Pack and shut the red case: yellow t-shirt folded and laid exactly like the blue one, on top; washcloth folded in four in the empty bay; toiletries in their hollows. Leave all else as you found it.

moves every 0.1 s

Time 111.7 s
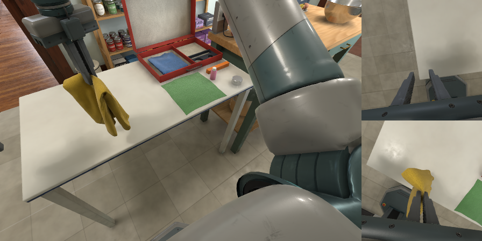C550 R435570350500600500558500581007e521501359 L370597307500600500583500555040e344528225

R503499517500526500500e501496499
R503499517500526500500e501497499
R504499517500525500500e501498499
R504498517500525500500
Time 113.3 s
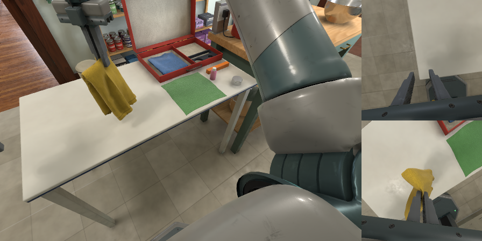C550 R438570373500600500599500483006e522497358 L370597307500600500583500555040e344528225

R503498518501525501500
R503498517500525500500
R503499517500525500500
R503499517500525500500
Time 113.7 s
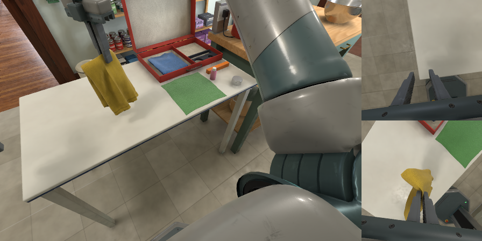C550 R438570379500600500589500454006e521497357 L370597307500600500583500555040e344528225

R504499517500525500500
R504498517500525500500
R504498517500525500500
R503498517501526500500e492501498
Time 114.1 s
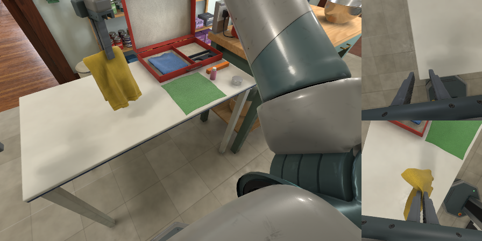C550 R439570385500600500573500431006e520498357 L370597307500600500583500555040e344528225

R503499516501524500500e492501498
R502498511501518501500e493500498
Re495502500
R502499502
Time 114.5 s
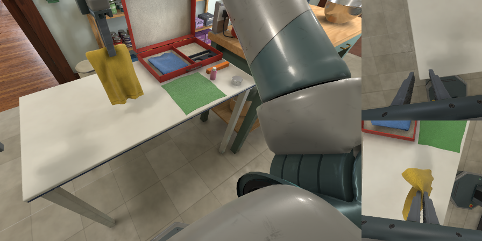C550 R440570389500600500556500417006e520497357 L370597307500600500583500555040e344528225

hold
R502499500500500500500
hold
R501499499
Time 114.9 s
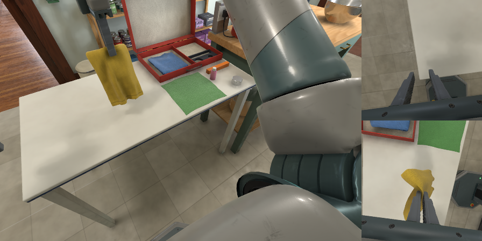C550 R440570389500600501555501417006e520497357 L370597307500600500583500555040e344528225

hold
hold
hold
hold
